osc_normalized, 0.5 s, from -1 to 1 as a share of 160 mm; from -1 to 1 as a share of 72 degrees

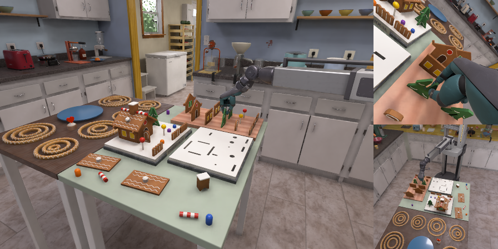R 861 70 70, 0 -1 -100, 94 34 -1, 0, tips 16 41 122, 17 59 122, 6 35 81, -8 29 71, -16 31 61. Base. Camera 272 908 452, 66 -63 -41, -69 -73 1

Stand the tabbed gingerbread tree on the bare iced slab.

[-0.007, 0.016, 0.171, 0.000, 0.000, 0.000, 1.00, 0.000, 0.000, 0.000, 0.000, -0.007, -0.002, 0.002, 0.000, -0.020, 0.001, -0.002, -0.025, -0.004, 0.006, -0.014, 0.000, 0.000, 0.000]
